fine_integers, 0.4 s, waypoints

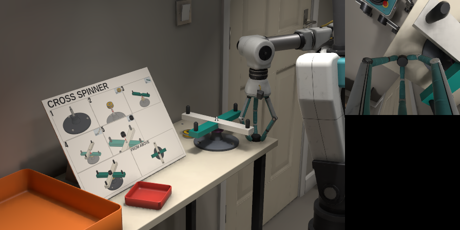R 367 -235 813, 0 0 -100, 100 5 0, 30, tips 0 -22 199, 19 11 200, -18 10 200. Base. Camera -398 1278 1476, 56 -76 -33, -81 -59 -1
36702,-23456,81271,-21644,-22715,22,3003,0,-2178,19944,1926,1065,19987,-1796,980,20000,0,0,0

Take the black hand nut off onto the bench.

36771,-23503,82705,-21689,-22660,24,5017,0,-3396,19902,2958,1678,19931,-2901,1692,19933,-2,14,-1
